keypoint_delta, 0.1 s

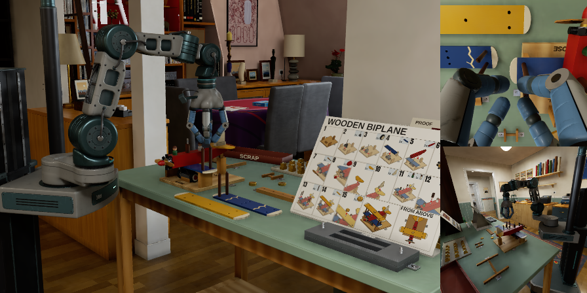R -39 289 1581, 2 100 1, 6 -1 100, 22, tips 0 -20 157, 20 0 156, 0 20 156, -20 0 156. Base. Camera 470, 0 20 98, 100 0 0

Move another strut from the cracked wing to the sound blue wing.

R534526479497500493499501502t500498501i502500501m500502501r498500501 B500500500
